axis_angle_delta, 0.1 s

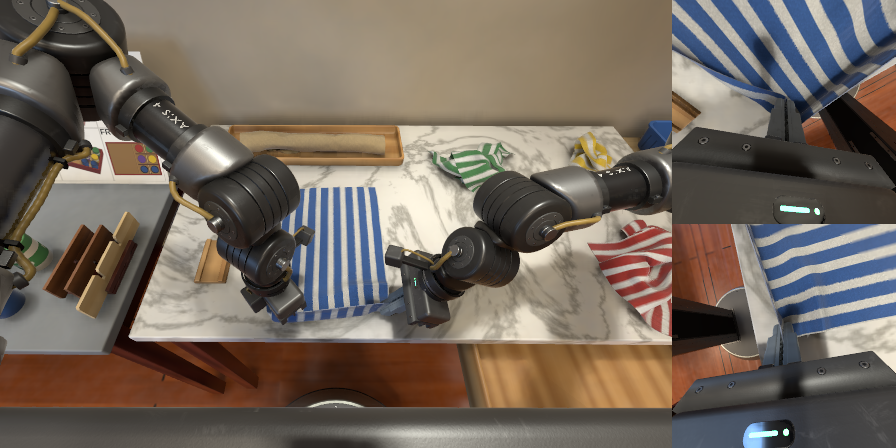R 326 -95 847, 0 47 -88, 100 0 0, 2. L 324 98 854, 0 0 -100, -76 -65 0, 2. Base. Head 0 54. Camera 123 0 1392, 58 0 -81, 0 -100 0

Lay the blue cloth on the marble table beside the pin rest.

right position: 0.0 0.0 0.0; rotation: -0.21 -0.98 -0.08 0.1; gripper: 0.0
left position: -0.1 0.7 -0.1; rotation: 0.01 0.00 -1.00 1.8; gripper: 1.5
base: 0.0 0.0 0.0
head: 0.1 0.0
